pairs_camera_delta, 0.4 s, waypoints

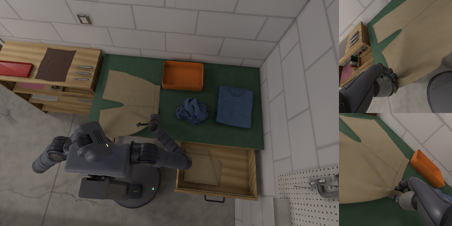R -121 74 1575, 0 42 91, 1 -91 42, 0, tips 15 53 121, 20 69 126, 5 68 125, -13 63 121, -27 65 109. L -540 160 1535, -2 59 81, -1 81 -59, 0, tips 17 -53 121, 21 -66 125, 4 -63 125, -13 -61 121, -28 -63 109. Base. Camera 2361, 0 -36 -93

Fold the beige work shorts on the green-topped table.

R: position x=-11 y=+41 z=-18 rotation rx=-1.5 ry=+0.8 rz=+1.8 grip=-1 thumb thumb_x=+5 thumb_y=+32 thumb_z=-23 index index_x=+0 index_y=-26 index_z=-10 middle middle_x=+0 middle_y=-11 middle_z=-4 ring ring_x=+0 ring_y=+1 ring_z=+0 little little_x=+0 little_y=+0 little_z=+0 | L: position x=-16 y=+22 z=-11 rotation rx=-4.0 ry=+1.0 rz=+1.6 thumb thumb_x=+4 thumb_y=-32 thumb_z=-23 index index_x=-1 index_y=+23 index_z=-9 middle middle_x=+1 middle_y=+11 middle_z=-4 ring ring_x=+0 ring_y=+0 ring_z=+0 little little_x=+0 little_y=+0 little_z=+0 | base forward=+0 left=+0 turn_left=+0.0
